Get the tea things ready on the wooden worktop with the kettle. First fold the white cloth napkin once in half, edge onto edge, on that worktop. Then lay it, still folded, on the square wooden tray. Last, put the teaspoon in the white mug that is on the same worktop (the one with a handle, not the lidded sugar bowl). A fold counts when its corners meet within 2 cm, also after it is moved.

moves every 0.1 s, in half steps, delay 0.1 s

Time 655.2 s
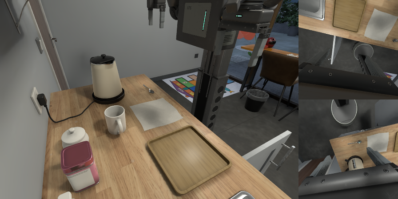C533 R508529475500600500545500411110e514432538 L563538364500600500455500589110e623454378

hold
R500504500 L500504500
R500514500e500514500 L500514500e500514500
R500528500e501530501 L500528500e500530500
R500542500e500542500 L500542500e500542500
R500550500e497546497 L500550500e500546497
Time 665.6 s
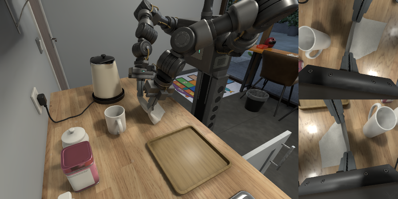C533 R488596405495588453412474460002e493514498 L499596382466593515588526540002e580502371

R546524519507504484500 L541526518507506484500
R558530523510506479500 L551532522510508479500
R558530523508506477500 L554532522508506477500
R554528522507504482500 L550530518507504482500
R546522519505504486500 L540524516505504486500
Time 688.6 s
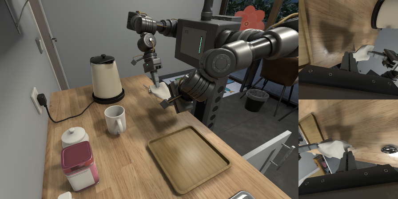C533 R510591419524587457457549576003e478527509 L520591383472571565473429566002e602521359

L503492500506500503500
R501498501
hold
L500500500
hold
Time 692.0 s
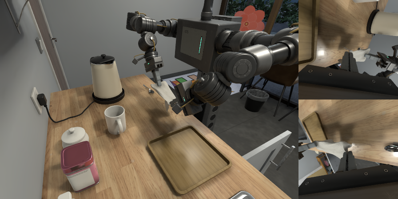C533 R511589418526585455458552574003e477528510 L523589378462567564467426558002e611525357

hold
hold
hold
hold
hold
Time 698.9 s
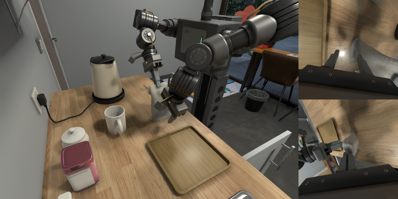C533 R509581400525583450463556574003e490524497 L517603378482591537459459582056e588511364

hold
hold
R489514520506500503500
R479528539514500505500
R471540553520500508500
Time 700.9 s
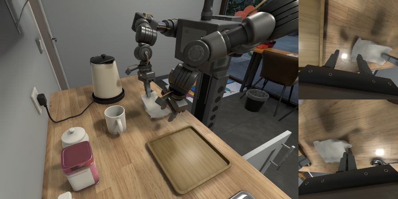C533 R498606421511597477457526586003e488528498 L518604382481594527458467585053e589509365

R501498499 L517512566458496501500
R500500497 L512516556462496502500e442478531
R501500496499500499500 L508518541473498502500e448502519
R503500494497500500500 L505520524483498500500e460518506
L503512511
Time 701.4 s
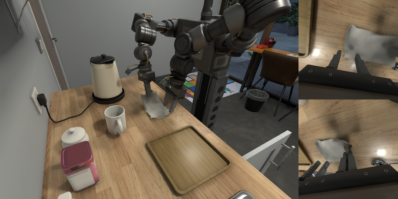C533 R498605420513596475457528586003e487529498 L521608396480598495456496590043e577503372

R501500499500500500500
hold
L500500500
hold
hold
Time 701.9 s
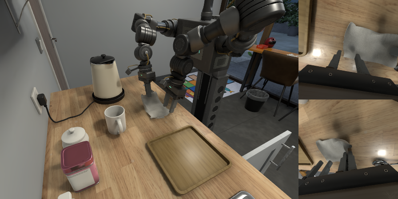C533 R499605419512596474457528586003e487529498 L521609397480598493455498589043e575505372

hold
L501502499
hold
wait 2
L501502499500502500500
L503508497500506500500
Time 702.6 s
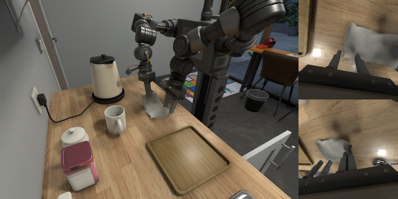C533 R499605419512596474457528586003e487529498 L522610397480598493455497589043e575505372

L504512496500508500500
L504514496500508500500
L503512497
L500510500
L499508501
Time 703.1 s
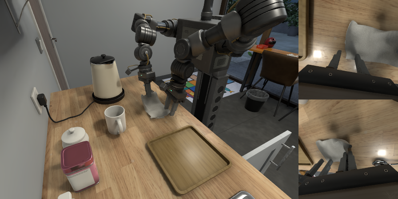C533 R499605419512596474457528586003e487529498 L522613396480598494460498592043e576507371

L501508501
L501508501
L500508500
L499506501500500500489
hold
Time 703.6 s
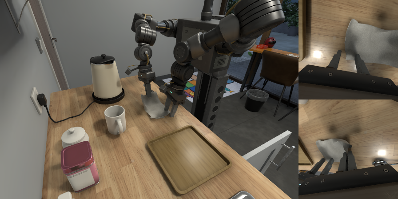C533 R499605419512596474457528586003e487529498 L522615396480598494460497592043e575509370

L499504504500500500478
L497504506
L499504504499500499490
L497504503499500499490
L497506503500500500491
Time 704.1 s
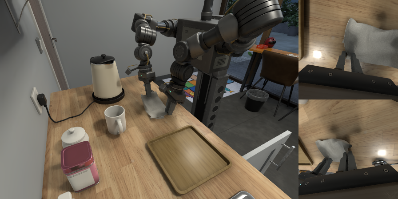C533 R499605419512596474457528586003e487529498 L522615397480598494460498592018e574509371

L497506503500500500494
L499504504
L497504506
L497506506
L497506506
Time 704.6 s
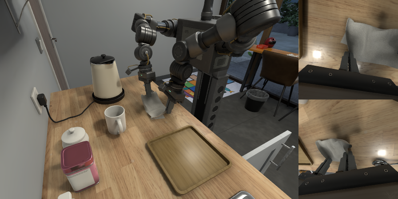C533 R499605419512596474457528586003e487529498 L521615398480598494460498592004e572508372

hold
hold
hold
R497500500500502500500 L500504500
R497500500500506500500 L500502500503500500500
R497500500499506499500 L497494497513502504500
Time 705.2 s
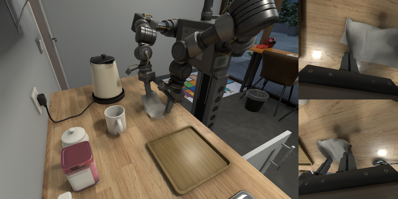C533 R499605419512596474458529586003e487529498 L521615399480598494461498592003e572508372

R499500499499506499500 L494482494526502508500
R500498497500506500500 L493468490541504512500
R501498499500508500500 L487458487555506515500
R501498499500508500500 L473448479557512513500
R497500500500506500500 L460442472552518509500
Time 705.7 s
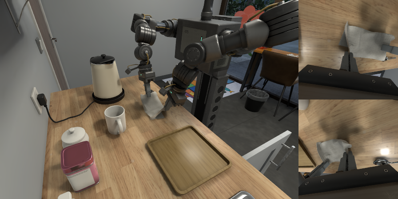C533 R498605419511596473464529588003e486529499 L519608396472592527466464587002e590514363

R494500500500506500500 L444444471544520506500
R494500500499506499500 L437454473535520504500
R497498500499506499500 L436466474524522501500
R499498501500508500500 L437476475516522498500
R499498501500508500500 L445482480510520498500
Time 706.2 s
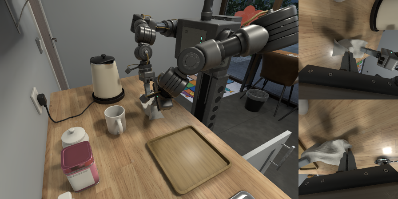C533 R498605419510595472469530590003e486530499 L504595388478576560483436575002e585518363

R497500500500506500500 L457488487507514498500
L479492493503506500500
L494496497
hold
L500500500
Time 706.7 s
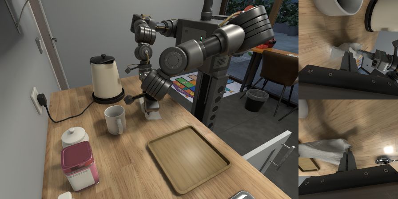C533 R497605419509595471472530591003e486530499 L496593386484574565489433573002e571519368

hold
L506508503
L520524508499498501500
L533538512497496503500
L538544515496494501500
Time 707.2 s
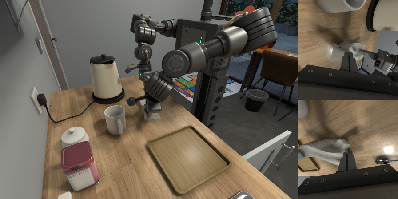C533 R497605419509595471472530591003e486530500 L499596387482574564489433574002e573520367

L538546515
L533544515497496500500
L526542514
L521536512497498500500e511506494
L519528510499498499514e508500497
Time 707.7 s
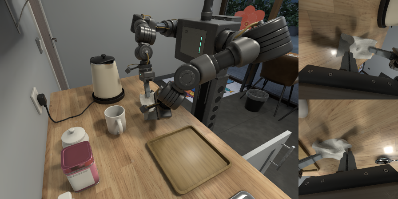C533 R497605419509595471472530591003e486530499 L507608391480576562486435575002e582524362

hold
hold
hold
L501496493500500500504
L504486479
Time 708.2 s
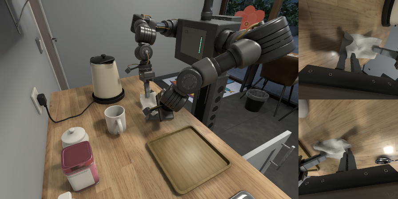C533 R497605419509595471472530591003e486530499 L509611391480576561485436575020e582525362

L507478467496500501510
L506476462489498500500
L504478462477494500518
L498480465463492501500
L498482470460492501512
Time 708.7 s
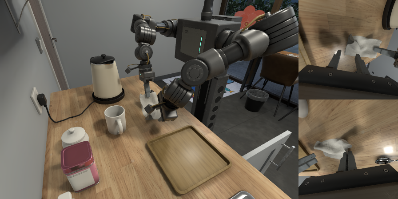C533 R497605419509595471472530591003e486530499 L510605382477583551483445582048e585519362

L500486477469492500500
L498492484480494500500
hold
L500500497497500500500
hold
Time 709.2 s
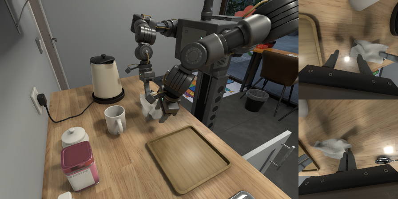C533 R497605419509595471472530591003e486530499 L510603378475591532479462590056e586511365

hold
hold
hold
L500500503
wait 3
R501500501500500500540
R500500500500500500540
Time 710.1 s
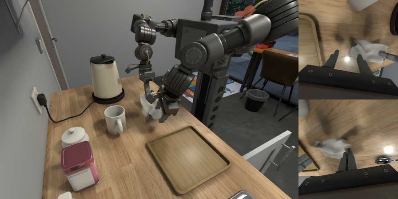C533 R497605419509595471472530591003e486530499 L510603378475591532480463590056e586511365

R500500500500502500540
R500500500500500500532
R501500501500500500500
hold
R497494509e493490510
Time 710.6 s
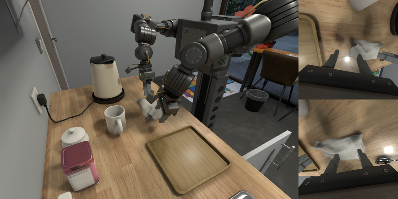C533 R497605419509595471472530591056e486530499 L510603378475591532480463590056e586511365

R493482524e482480524
R491472541500506497500
R491474550501520493500
R491478555504534487495
R494484561507548482500
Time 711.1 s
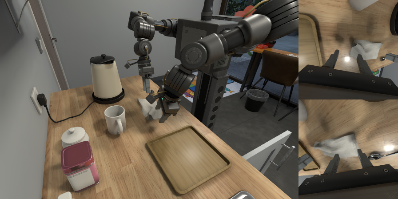C533 R496600426509595471479530593056e480527507 L510603378475591532480462590056e586511365

R495488565508558477491e461500554
R495490565508560477500e467490554
R495488565508560477496e467496557
R497488564508560477500e470496557
R497490564508560477497e473492560
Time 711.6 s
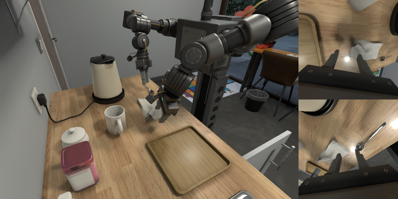C533 R494597443512595471532524592043e470526521 L510603378475591532480462590056e586511365

R497490564508560477500e474494561
R495490562508560477497
R497490558508556480500
R497492550508546483500e485498547
R498494534505532486500e491492538
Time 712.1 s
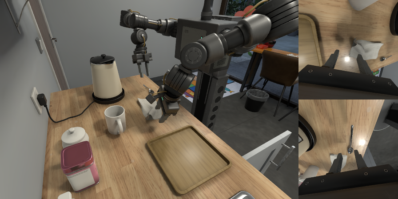C533 R493594459515594470578507562037e463526537 L510603378475591532480463590056e586511365

R499496521503520491500e496496521
hold
hold
hold
L495500511489508500493
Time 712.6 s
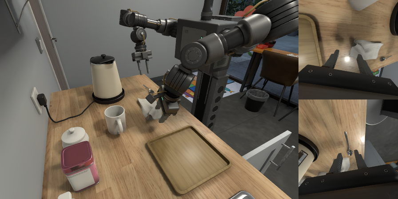C533 R493593464516594470588500547037e462526543 L510603378475591532480463590056e586511365

L490500524476516502478
L482498538463524503500
L478500546456528505478
L477506541460526503500e445476536
L478512534470520502500e452498523
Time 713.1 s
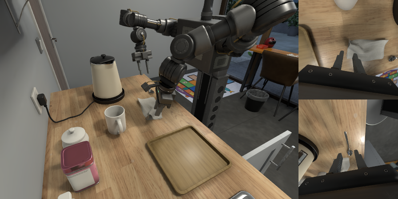C533 R493593464516594470588500548037e462526543 L506603385476596513496485599027e578504371

L479524522484512502500e459512513
L479532513494504500500e463520506
L480532506e473528499
L482528505500500500500e480532495
L484526502e484532493
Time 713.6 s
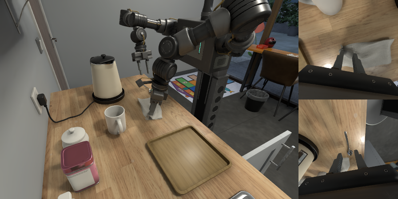C533 R493593464516594470588500548037e462526543 L501609391476597502505500600027e567507375

L486522500500500500497e487528493
L486514500499500501509e490520496
L489500500499500501510e494512497
L496480499500500500505e504496499
L503462497501496499515
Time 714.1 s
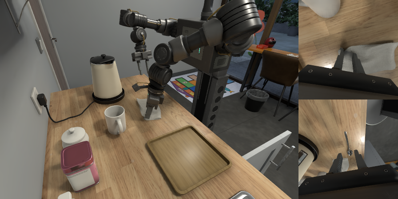C533 R493593464516594470588500548037e462526543 L497614391476597501506500600032e564513374

L517458488503478494500
L529468481504464490527
L529476478503464491500
L522484483503472494500
L513492490501484496500
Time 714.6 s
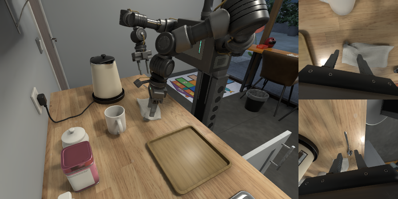C533 R493593464516594470588500548037e462526543 L501605387481598499485498599056e568508374

hold
hold
hold
L501502501
L504516507
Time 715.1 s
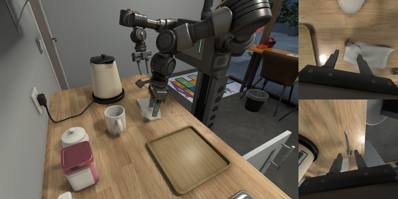C533 R493593464516594470588500548037e462526543 L503604386483598498478498598056e569507374

L507532513501498501500
L506538514
L503534508500498500500
L501528504
L501520501
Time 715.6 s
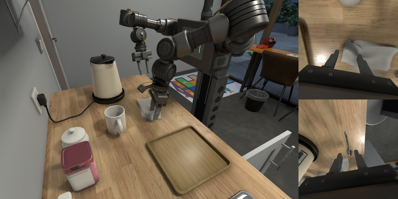C533 R493593464516594470588500548037e462526543 L504611388482598499477497597056e567511373

L500514500
L500512500
L500510500
L500510500500500500486
L501508501
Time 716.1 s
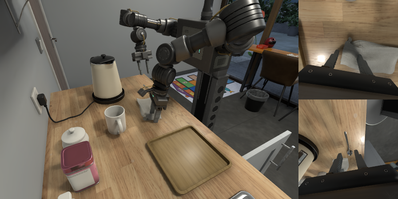C533 R493593464516594470588500548037e462525543 L504615389482598498477497597056e566513372

L500508503501500499472
hold
L501506499499500499490
L501506499499500499490
L500508500500500500490
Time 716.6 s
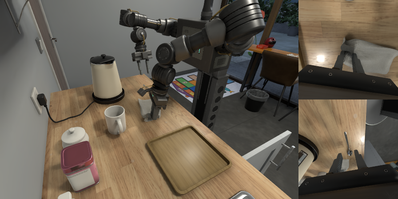C533 R493593465516594470588500548037e462526543 L504615389482598499477497597024e566513373

L500508500500500500491
L500506500499500499493
R499500499 L501506501499500499495
L500508503
hold
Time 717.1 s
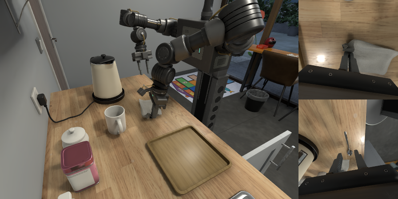C533 R493593464516594470588500548037e462526543 L504615390482598499477497597005e565513373

L500506503
hold
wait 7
L500500500
hold
hold
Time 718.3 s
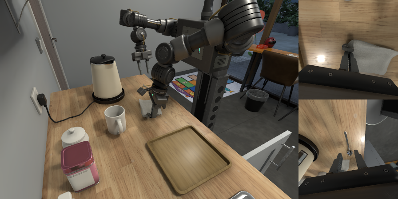C533 R493593465516594470588500548037e462526543 L504615390483598499477497597004e565513373

hold
L500502500500500500505
hold
hold
hold
L500500500
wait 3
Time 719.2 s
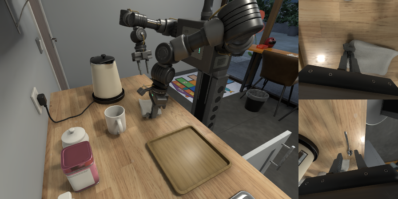C533 R493593464516594470588500548037e462525543 L503615390483598499477497597009e565513373

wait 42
L500500500500500500495
hold
hold
hold
hold
hold
hold
hold
hold
L500502500500500500490
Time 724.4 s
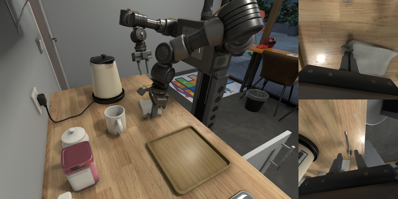C533 R493593464516594470588500548037e462525543 L503615390483598499477497597003e565513373

hold
L501502499
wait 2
L501500499
L508488489500498500500
L515474476
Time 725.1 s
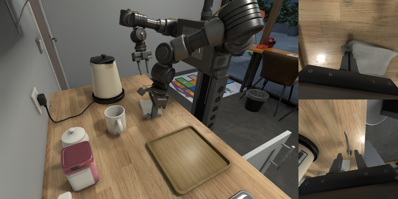C533 R493593464516594470588500548037e462525543 L504614390483598499477497597003e565513373

L522460466500498500500
L525454460500496500500
L529460450499494499500
L534472439499492499500
L539486432499488499500
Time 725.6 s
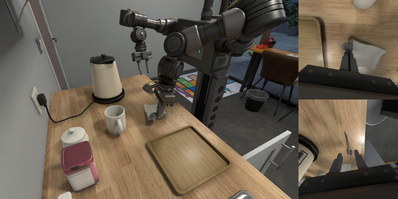C533 R493593464516594470588500548037e462525543 L510605379483599498473498596003e575508370

R500502500500500500497 L541494426497486500500
R501510499500500500497 L543500422497488500500
R501518499 L543500422497488500500
R501522499500502500500 L540500424499490499500
R500524500 L538500423499492499500
